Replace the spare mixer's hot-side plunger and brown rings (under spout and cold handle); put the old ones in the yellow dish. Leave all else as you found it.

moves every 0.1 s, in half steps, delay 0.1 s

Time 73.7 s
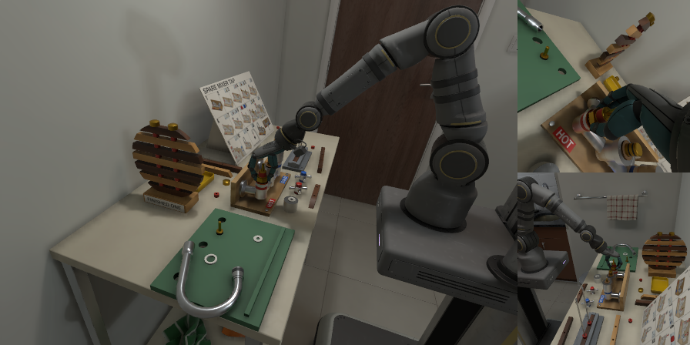C529 R513599426501600501402500517022t513522604i520557605m504556605e597501410

R500500497497402500500e521548628
R499498499494384500500
R499498499494372500500
R499498499494366500500
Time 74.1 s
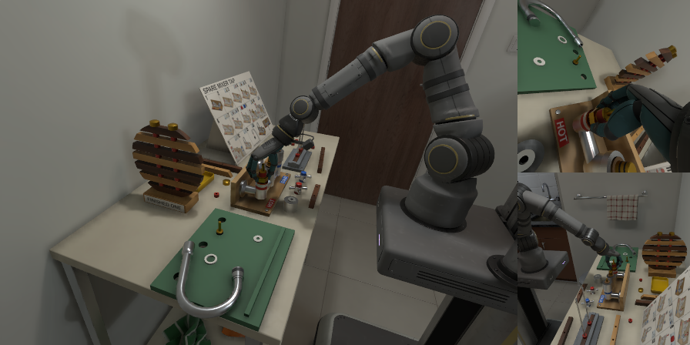C529 R513599426501600502409502460022t512522604i520556605m504556605e600511433

R499498499497362500500
R500498500497362500500m501489496
R501498499497362500500
R501500499497364497500
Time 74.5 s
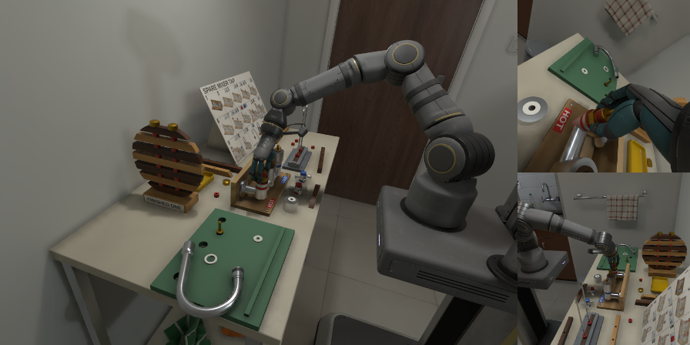C529 R512599426499600502463501407022t513522604i520556605m505556605e591526443

R503500500497370497500
R503500500498406496500
hold
R503500500500480497500
